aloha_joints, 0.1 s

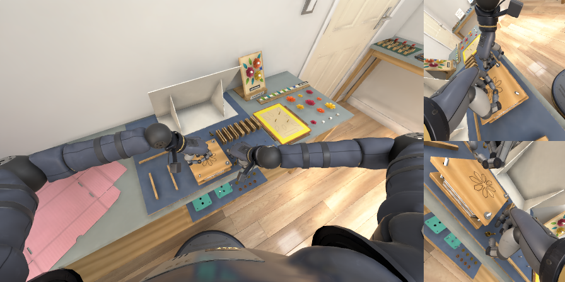R joints 63 56 -102 122 16 -48 58, 444 -163 29, 12 -8 -99, 82 57 5, 17, tips 17 24 106, 18 69 108, 7 44 74, -10 40 66, -22 39 59. L joints 64 35 -85 112 65 -52 1, 426 -2 96, 1 0 -100, -25 97 0, 5, tips 18 -32 107, 19 -59 109, 6 -45 64, -10 -42 58, -22 -41 52. Torso joints 729. Base. Head -8 53. Camera 123 -10 632, 59 -8 -80, -13 -99 0
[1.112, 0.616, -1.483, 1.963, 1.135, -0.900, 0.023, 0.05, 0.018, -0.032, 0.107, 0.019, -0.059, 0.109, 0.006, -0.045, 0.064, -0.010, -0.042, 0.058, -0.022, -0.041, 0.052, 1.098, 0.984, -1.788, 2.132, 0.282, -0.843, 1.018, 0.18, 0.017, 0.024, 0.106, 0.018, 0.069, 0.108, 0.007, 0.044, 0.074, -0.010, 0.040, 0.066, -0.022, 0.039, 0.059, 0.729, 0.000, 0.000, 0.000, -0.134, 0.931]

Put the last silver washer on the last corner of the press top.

[1.099, 0.641, -1.513, 2.018, 1.203, -0.891, -0.115, 0.00, 0.018, -0.036, 0.105, 0.019, -0.054, 0.106, 0.006, -0.045, 0.064, -0.010, -0.041, 0.058, -0.021, -0.041, 0.053, 1.098, 0.984, -1.788, 2.130, 0.283, -0.842, 1.018, 0.18, 0.017, 0.024, 0.107, 0.018, 0.069, 0.108, 0.007, 0.044, 0.074, -0.010, 0.040, 0.066, -0.021, 0.039, 0.060, 0.729, 0.000, 0.000, 0.000, -0.131, 0.931]
